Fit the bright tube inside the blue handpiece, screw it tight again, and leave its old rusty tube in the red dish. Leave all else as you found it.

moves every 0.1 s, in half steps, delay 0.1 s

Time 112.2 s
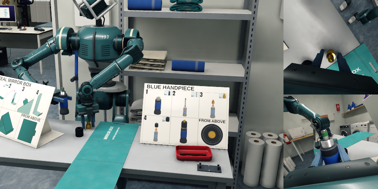C518 R404645669584500445445500416042e312619753 L430678657500600500589500545042e491582676

L500500500500500500460
L500500500500500500460
L500500500500500500466
hold
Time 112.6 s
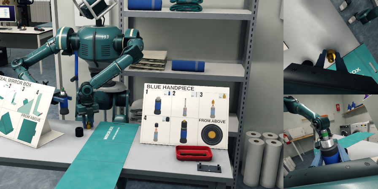C518 R404645669584500445445500416042e312619753 L430678658500600500589500545025e491582676

hold
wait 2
L500464500e504470501
L500428500
L498406500
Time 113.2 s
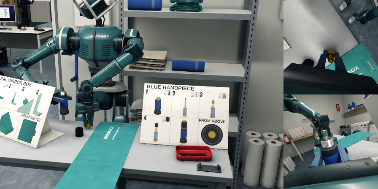C518 R404645669584500445445500416042e312619753 L430671657500600500589500545024e492577676

L497406504
L493398503
L491392504
L491388504
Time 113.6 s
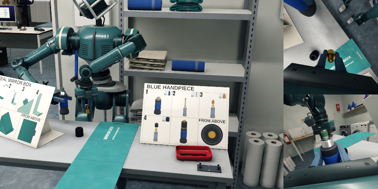C518 R404645669584500445445500416042e312619753 L429650658500600500589500545024e496565678

L491390504500502500500
L487394506500504500500
L482402509500510500500
L469420513500522500500
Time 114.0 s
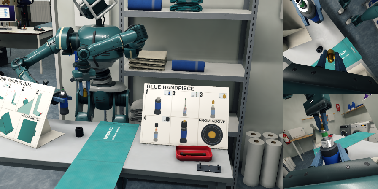C518 R404645669584500445445500416042e312619753 L427630659500600500590500543024e497557680

L458440519500536500500
L440462526500554498500
L429480532500568500500
L420496536500578500500
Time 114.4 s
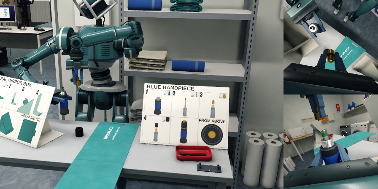C518 R404645669584500445445500416042e312619753 L417619664500600500599500513024e491552681

L416502538500580502500e426512505
L420504536500578502500
L429508532500570502500
L456518520500544500500
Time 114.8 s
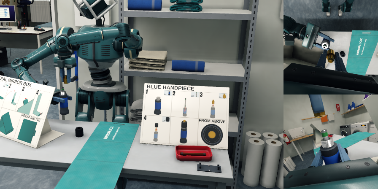C518 R404645669584500445445500416042e312619753 L400619671500600500590500457024e476555682

L482528509500518500500
L498522502
L500510500
L500504500500500500500
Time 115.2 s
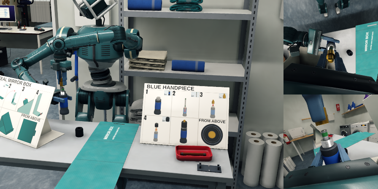C518 R404645669584500445445500416042e312619753 L396624673500600500584500445024e470558682

hold
hold
hold
L502504502
L504510503
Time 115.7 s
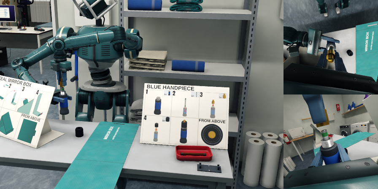C518 R404645669584500445445500416042e312619753 L396624673500600500584500445024e470559682

L502514500
L500514500
L500512500
L500510500
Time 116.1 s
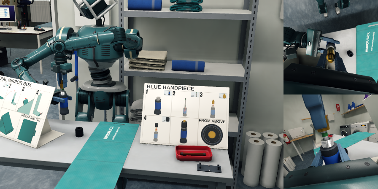C518 R404645669584500445445500416042e312619753 L396627673500600500584500445024e470560682

L500506500
hold
hold
L502506502
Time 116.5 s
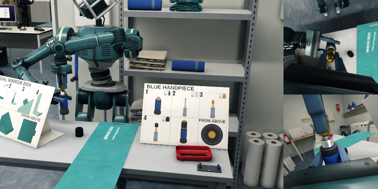C518 R404645669584500445445500416042e312619753 L396628673500600500584500445024e470561682

L502514502
L500516500
L500514500
L500508500
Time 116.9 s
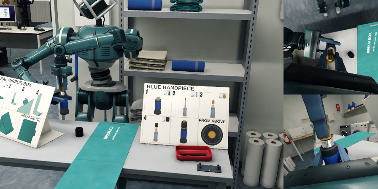C518 R404645669584500445445500416042e312619753 L396631673500600500584500445024e469562681

hold
hold
L500502500500500500519
hold
hold
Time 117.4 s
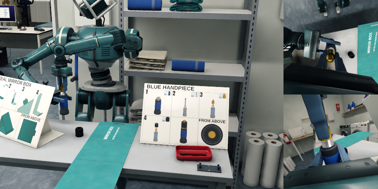C518 R404645669584500445445500416042e312619753 L396632673500600500584500445028e470562681

hold
hold
hold
L500480502
L500444502
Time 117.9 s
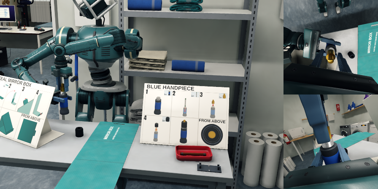C518 R404645669584500445445500416042e312619753 L396632673500600500584500445043e469562681

L508426491500496500512
L519436475500486500500
L536460449500472500500
L552486424500460500500
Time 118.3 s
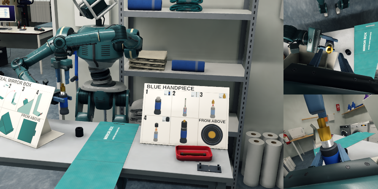C518 R404645669584500445445500416042e312619753 L398618670500600500587500451055e473556682

L562508414500452500500
L564520414500450500500
L557532423500452500500
L547550433500454500500
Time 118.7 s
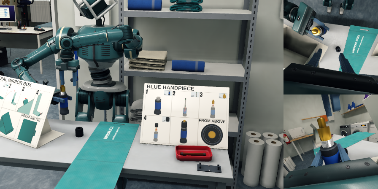C518 R404645669584500445445500416042e312619753 L411620652500600500599500484055e482559680

L538574448500456498500
L529592461498458498500
L524604470498462500500
L521608471498462500500
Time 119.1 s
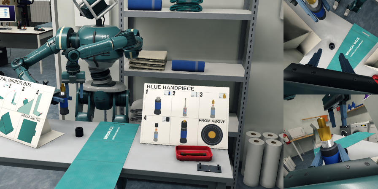C518 R404645669584500445445500416042e312619753 L419637642501600500599499515055e483569677

L519604475500464500500
L514590480500468500500
L511568484500476500500
L508546489498484500500
